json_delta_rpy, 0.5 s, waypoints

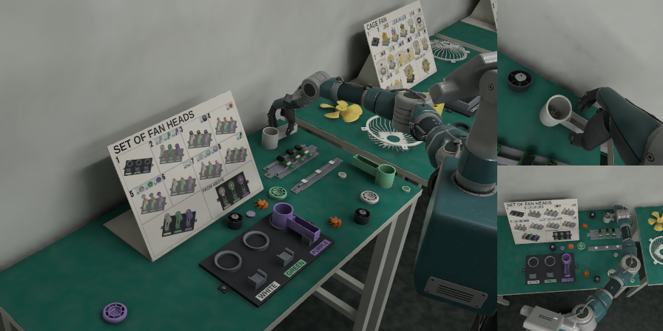R 589 -638 46, 1 1 -100, 89 -45 0, 46, tips 15 16 124, 24 77 125, 7 77 125, -10 40 66, -21 39 59. Base. Camera 164 956 1035, 26 -78 -57, -93 -36 7

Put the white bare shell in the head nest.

{"arm": {"position": {"x": -0.2, "y": 0.2, "z": -6.4}, "rotation": {"roll": 0.0, "pitch": -0.1, "yaw": 0.0}, "grip": 0.39, "thumb": {"thumb_x": 0.0, "thumb_y": 5.0, "thumb_z": 0.0}, "index": {"index_x": 0.0, "index_y": -5.0, "index_z": 0.0}, "middle": {"middle_x": 0.0, "middle_y": -4.0, "middle_z": 0.0}, "little": {"little_x": -0.3, "little_y": 0.1, "little_z": -0.6}}, "base": {"forward": 0.0, "left": 0.2, "turn_left": 0.0}}
